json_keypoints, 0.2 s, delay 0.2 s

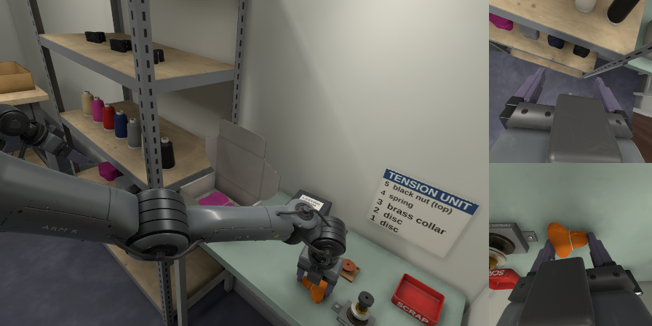R 589 -576 817, 21 1 -98, -3 100 0, 65. L 441 220 957, 63 0 -78, 0 -100 1, 94. Base. Camera 70 -634 1440, 74 44 -51, 55 -83 9
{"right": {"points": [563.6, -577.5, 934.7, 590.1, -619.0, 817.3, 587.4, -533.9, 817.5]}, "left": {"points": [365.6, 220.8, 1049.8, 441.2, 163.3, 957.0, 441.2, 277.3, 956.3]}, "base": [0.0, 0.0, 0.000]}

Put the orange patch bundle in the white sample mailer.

{"right": {"points": [563.3, -577.1, 934.4, 589.6, -608.4, 817.1, 587.5, -543.6, 817.2]}, "left": {"points": [365.3, 220.9, 1049.8, 440.8, 163.4, 956.9, 440.9, 277.4, 956.3]}, "base": [0.0, -0.1, 0.000]}
